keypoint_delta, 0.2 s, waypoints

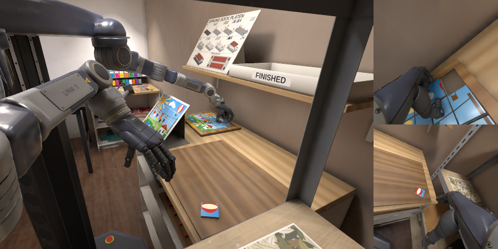R -91 283 401, 0 100 0, 97 0 -26, 96, tips 15 -12 123, 21 106 124, 4 106 125, -13 107 122, -28 104 102. L 235 445 1096, 0 100 0, -92 0 -39, 28, tips 16 -19 106, 16 -78 108, 6 -45 65, -10 -42 57, -22 -41 52. Base. Camera 458, 0 39 92, 100 -1 0

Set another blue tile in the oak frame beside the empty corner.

R500500499 L500499500505501503497501499t500501500i500500501m500501501r500501500l500500501 B500500500
